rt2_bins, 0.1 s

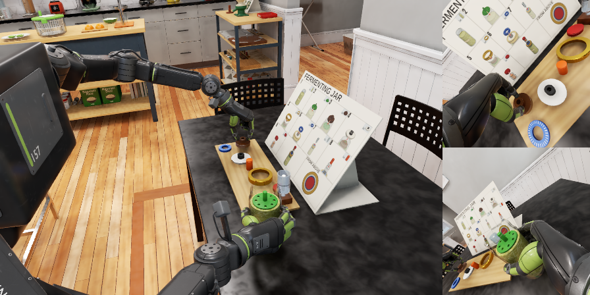R 520 20 90, 17 95 -27, 98 -17 0, 70, tips 15 5 124, 21 90 125, 4 91 125, -13 91 121, -28 87 109. L 541 462 56, 0 0 -100, -98 20 0, 11, tips 15 -28 124, 15 -62 125, 7 -45 63, -10 -42 57, -22 -41 51. Base. Camera 390 -559 610, 6 87 -50, 99 -10 -7

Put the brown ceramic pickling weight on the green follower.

0 128 128 128 128 128 128 108 128 128 128 128 128 128 128 128 128 128 128 128 128 128 128 127 115 139 128 128 126 255 128 128 128 128 128 128 128 128 128 128 128 128 128 128 128 128 128 128
